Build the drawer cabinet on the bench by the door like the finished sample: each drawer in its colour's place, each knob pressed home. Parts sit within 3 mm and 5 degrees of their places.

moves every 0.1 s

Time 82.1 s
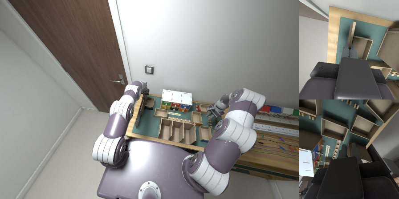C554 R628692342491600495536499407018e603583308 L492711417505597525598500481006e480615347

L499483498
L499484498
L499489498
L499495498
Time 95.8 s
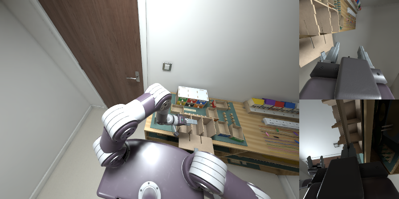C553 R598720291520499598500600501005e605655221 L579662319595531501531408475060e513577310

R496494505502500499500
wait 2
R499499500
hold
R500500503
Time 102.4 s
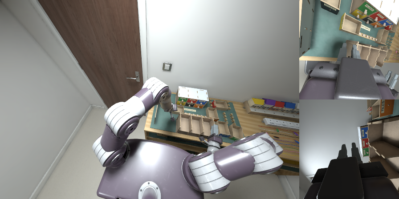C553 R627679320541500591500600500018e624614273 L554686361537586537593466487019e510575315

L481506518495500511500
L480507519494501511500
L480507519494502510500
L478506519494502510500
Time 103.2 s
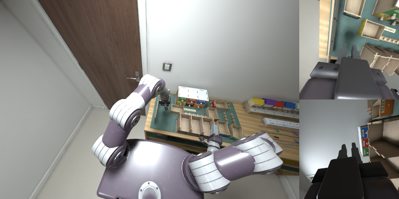C553 R627679320541499591500600501018e624614274 L537692376512598517599490486019e506581328

L478503516493503507500
L478503515493503507500
L478503515492503506500
L478502515492503506500
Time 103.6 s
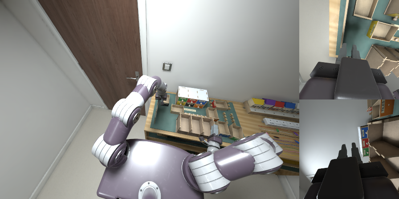C553 R627679320541499591500600501018e624614273 L529693383503600505598498482019e502587334

L479501514493503505500
L486500508496502503500
hold
L499499499
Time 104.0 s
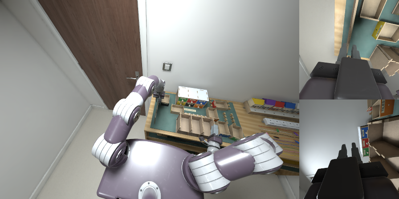C553 R627679320541499591500600501018e624614273 L524694386499600500598500480019e500592338

hold
hold
hold
hold
L498499498
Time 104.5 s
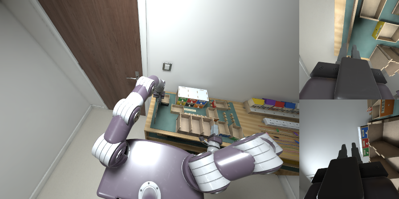C553 R627679320541499591500600501018e624614273 L524694386499600500598501480019e500592338

hold
R499498499 L499499499
hold
hold
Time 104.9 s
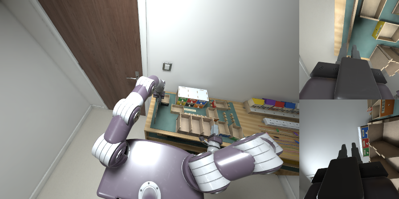C553 R627679320541499591500600501018e624614273 L524694386499600500598501480019e500592338

L498510498
L497520497
L497524498
L498521499
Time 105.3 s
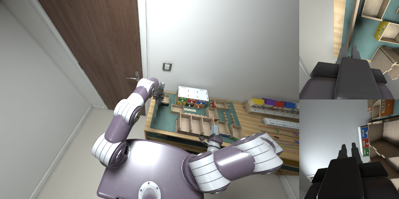C553 R627679320541499591500600501018e624614273 L524701385499600500598501480019e500597339

L499519499
L499517499
L499511499
hold
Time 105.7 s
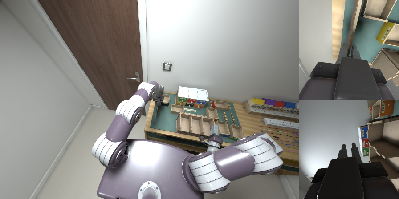C553 R627679320541499591500600501018e624614273 L524708385499600500598501480019e501603339

hold
L499498499500500500482
hold
hold
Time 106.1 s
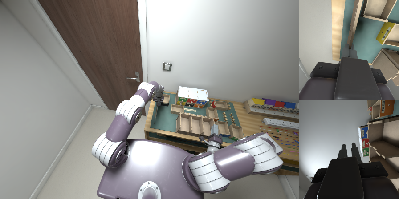C553 R627679320541499591500600501018e624614273 L524708385499600500598501480006e501603339

hold
L498499499
hold
hold
hold
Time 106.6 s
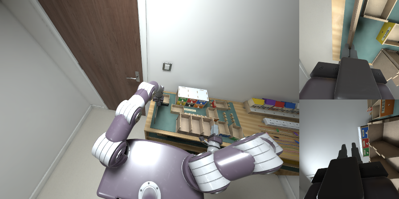C553 R627679320541499591500600501018e624614273 L524708385499600500598501480006e501603339

R479489511502488502512 L499493499
R460478523505476503500 L499487499
R450472527506469503500 L500484500502499499500
R449471524506468503500 L500485499504497497500
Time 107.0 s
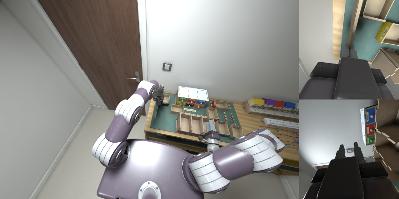C553 R614672328515495599495600506030e623609277 L524704385500600501598500481006e500600339

R448470520506466502500 L502487498506496496500
R447469517506465501500 L502488497507495495500
R448469514505464500500 L502489497508494495500
R447469511504463499500 L502489497508494495500
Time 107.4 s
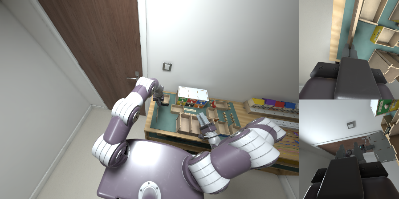C553 R593660336467487594489599510030e619599285 L525700385506599512599495488006e500591336

R447469508502462497500 L502490497508494494500
R448470506501462496500 L501490497508495494500
R450470503500462494500 L500490496508495494500
R451471501500462493500 L500490495507495494500
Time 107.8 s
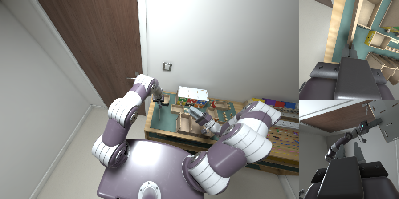C553 R572647340423489563490599505030e610585297 L526696384513596525599488495006e499584332

R452471499499463491500 L501490494507495493500
R457474498498466490500e478481512 L501491494508496493500e501488497
R472483498499478493500 L499491494508496493500
L499490494508496493500
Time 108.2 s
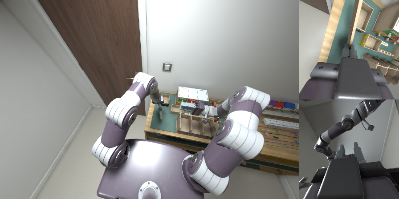C553 R556639340403500523500600501030e597575304 L527694382520591537598478499006e499580330

R498498498 L499489495508496493500
R500498498500500500500 L497488495508496494500
L494489495507497493500
L494488494506499491500
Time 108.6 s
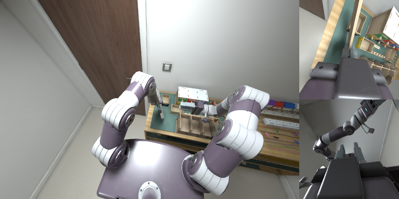C553 R555638340402500522500600501030e595575304 L526689380527583548595469502006e497577328

L499486491503503487500
L504484487501506484500
R499499499 L504483485500507482500
L502481486499507482500
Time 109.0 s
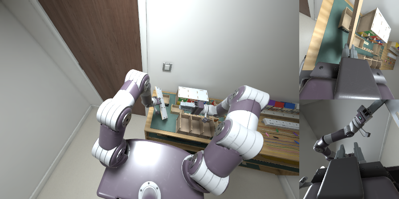C553 R556638340402500522500600501030e596575304 L527683375547574548586449495006e491574328

L499480487498507483500
L497479487497508483500
L496478487497508483500
L496477486496509483500
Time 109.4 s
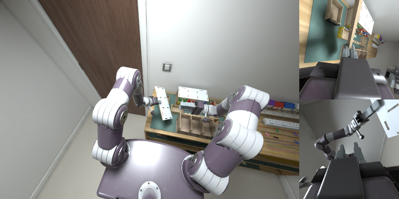C553 R556638340402500522500600501030e596575304 L527674370569561539569428489006e482572330

L495476485495510482500
L494474484495510482500
L492472483494511482500
L491471481493512482500
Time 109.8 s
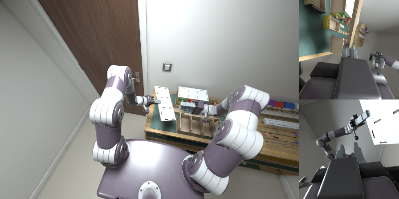C553 R556638340402500522500600501030e596575304 L525664363587543522546412487006e472572333

L489470480493513481500
L488468480492514481500
L487468480492514483500
L486469480492515485500
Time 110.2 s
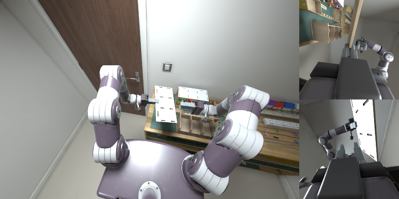C553 R556638340402500522501600501030e596575304 L521650354598520500520402492006e464573335

L485469480492515485500
L486471481492514486500
L491482488495509491500
L497493496
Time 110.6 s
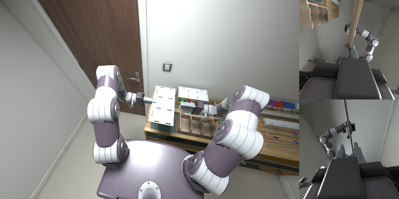C553 R556638340402500522501600501030e596575304 L516640347598501480502400501006e460574336

hold
hold
L499499499500500499500
hold
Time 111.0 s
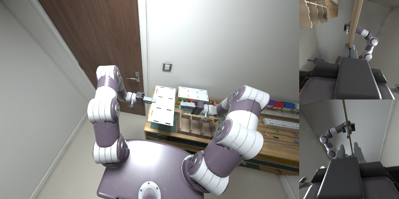C553 R556638340402500522501600501030e596575304 L516639347598501480501400501006e460574336

R492499501
R479499504499500501500
R470498505
R468498505
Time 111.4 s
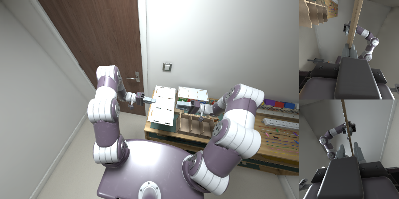C553 R549638341402500522500600500030e592574306 L516639347598501480501400501006e460574337

R475499503
R488499501
hold
R501499498
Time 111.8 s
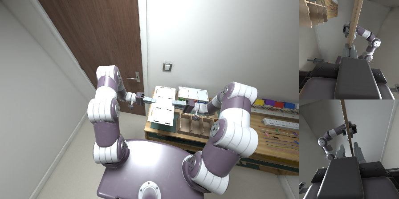C553 R543638343402500522500600500030e588573308 L516640347598500480501400501006e460574336

R501500498500500501470
hold
R499499499
hold
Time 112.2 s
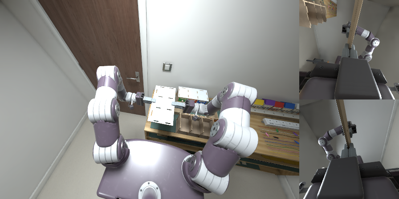C553 R543638343402500522499600499006e588574308 L516639347598499480499400501006e460575337

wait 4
R500498499
hold
hold
L500499499500500499500
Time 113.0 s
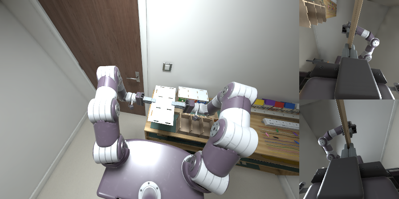C553 R543638343402500522500600499006e588574308 L516639347598499480499400501006e460575337

hold
R500498498 L500499498500500500500
hold
L500499499500500499500
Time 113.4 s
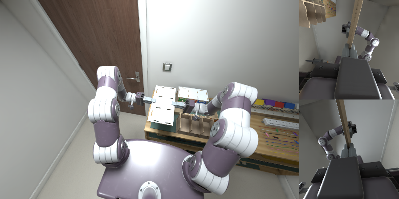C553 R543638343402500522500600499006e588574308 L516639347598498480498400502006e460575337

hold
hold
hold
L499499499500500500518
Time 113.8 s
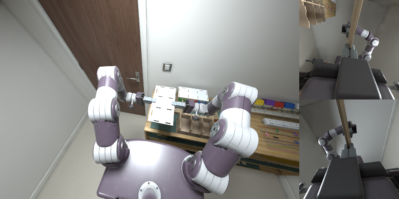C553 R543638343402500522500600499006e588573308 L516639348598497479498400502006e460575337

hold
hold
hold
L495500499501500502500
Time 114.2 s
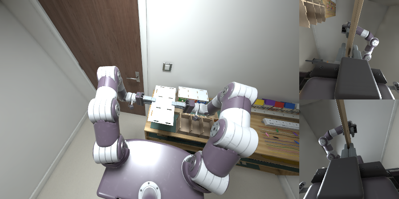C553 R543638343402500522499600499006e588574308 L515639348598498479498400502024e460575337

L477501503501499503500
L464501506
L472500504
hold
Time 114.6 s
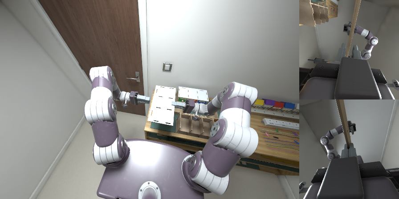C553 R543638343402500522500600499006e589574308 L505639350598500480500400501024e453575336

hold
hold
hold
hold
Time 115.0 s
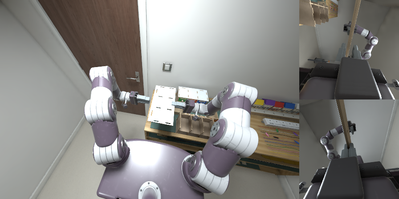C553 R543638343402500522499600499006e588574308 L505639350598500480500400501024e452575336

hold
L500499498
hold
hold
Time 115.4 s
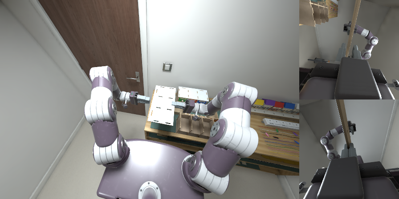C553 R543638343402500522499600499006e588574308 L505639349598500480500400501024e453575336

R503496498 L504500499501500500536
R518485491501503501500 L522506497502500502500
R535474483502506502500 L542512495503499503500
R547474476502509503500 L554515493504499504500
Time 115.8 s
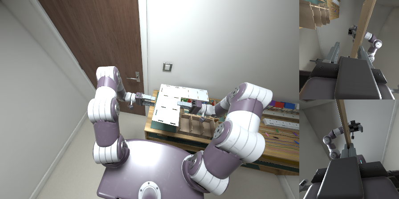C554 R553631338404498528499600501006e593569302 L517643348598503481503400498060e460576337

R550481473501510502500 L556516492505498505500
R550492470500511500500 L555516492505498505500
R548500468500512499500 L553516493505497505500
R545508466499513499500 L552516492506497506500
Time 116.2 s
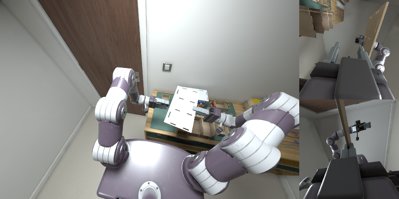C553 R573629326410499544499600501006e603565288 L540650346598512484510401491060e476577337

R542513465499513498500 L551516491506496507500
R540517464499514497500 L551515491507496507500
R539520462499515497500 L552515490507496506500
R536524462499515498500 L552515489507495506500
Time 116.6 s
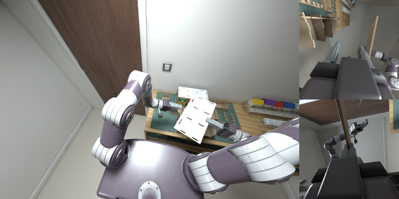C553 R590637311422503562503600499006e615569271 L562657343597522490520404482060e494578332

R532528463500516498500 L551514489507495506500
R527535466501519498500 L551513488507494506500
R521542471502522499500 L548512488507494506500
R514547481503525501500 L529507492
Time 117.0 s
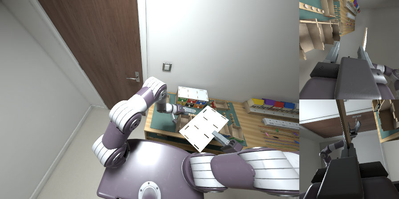C553 R601653298443502582505600500006e623581253 L582663339595531499530408475060e510580323

R507549490504526502500 L509502497502498501500
R500551496504528502500
R496552499503528502500
R493552500502528503500
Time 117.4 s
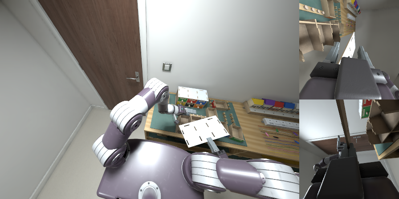C553 R603675297481496598503600504006e626605238 L583663339595531500530408475060e512581321

R492552501500528503500
R491551501498528502500
R490547500497526502500
R492529500498516502500
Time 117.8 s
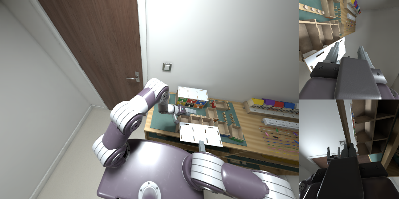C553 R600695297520498598500600502006e617632230 L583663339595531500530408475060e512581321

R496510500
hold
hold
hold
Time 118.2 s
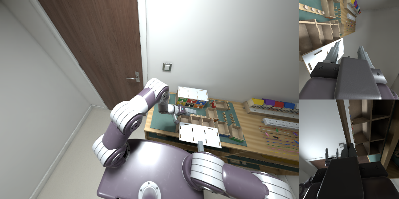C553 R600696297521499598500600501006e615635229 L583663339595531500530408475060e512581321

hold
R498498500
L497499500
R498499500501500499500
hold
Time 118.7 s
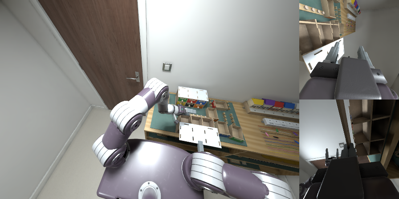C553 R599696298521499598500600501006e615635229 L583663339595531500530408475060e512581321

hold
hold
R502500514
R506501529501501500500
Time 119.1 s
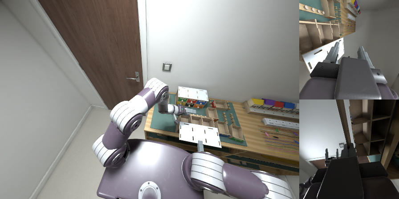C553 R600697300521499598500600501006e617636234 L583663339595531501530408474060e512581322

R507501537 L499499501
R507502537
R506502535501500500500
R506501533
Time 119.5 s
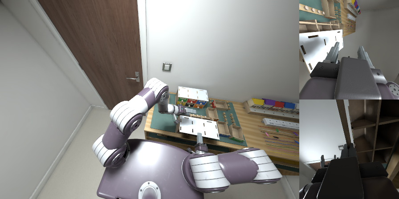C553 R603698314522499598500600501006e619636261 L583663339595531501530408475060e511580321

R505501528
R503502523
R501501513
hold
